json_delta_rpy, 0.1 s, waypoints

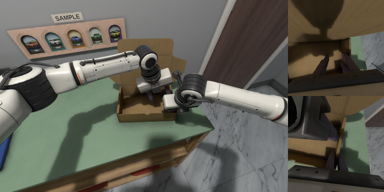R 473 -146 778, 31 1 -95, 8 -100 2, 11. L 521 -98 808, 10 -30 -95, 9 -95 31, 60. Base. Head -2 50. Camera 146 -3 1285, 64 -2 -77, -4 -100 0

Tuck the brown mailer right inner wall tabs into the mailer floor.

{"right": {"position": {"x": -0.2, "y": 2.3, "z": -5.8}, "rotation": {"roll": -0.6, "pitch": 0.0, "yaw": 0.5}, "grip": 0.06}, "left": {"position": {"x": -0.1, "y": -1.0, "z": 0.7}, "rotation": {"roll": 0.1, "pitch": 0.1, "yaw": -0.1}}, "base": {"forward": -0.2, "left": 0.0, "turn_left": 0.0}, "head": {"pan": -0.8, "tilt": -0.1}}
